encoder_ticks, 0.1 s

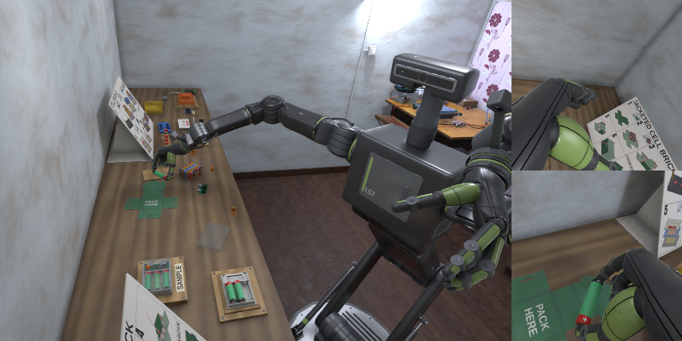R joints 105 84 -120 77 -120 43 -90, 497 -661 82, 39 13 -91, 33 -94 1, 40, tips 15 8 124, 15 83 125, 6 44 65, -10 41 57, -21 40 52. L joints 131 60 -83 120 67 -97 144, 475 258 475, 79 -39 -48, -39 -91 10, 96, tips 15 12 123, 21 -106 124, 4 -106 125, -13 -107 122, -28 -104 102. Torso joints 382. Base. Camera 871 390 755, -53 -68 -51, -81 57 8
3239,2998,688,2922,679,2539,1028,40,15,8,124,15,83,125,6,44,65,-10,41,57,-21,40,52,3535,2733,1104,3416,2813,946,3682,96,15,12,123,21,-106,124,4,-106,125,-13,-107,122,-28,-104,102,382,0,0,2048

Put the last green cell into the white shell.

3255,3017,717,3017,718,2576,860,26,16,23,124,16,68,124,6,45,63,-11,42,57,-21,41,51,3536,2732,1104,3416,2813,945,3682,96,15,12,123,21,-106,124,4,-106,125,-13,-107,122,-28,-104,102,382,0,0,2048
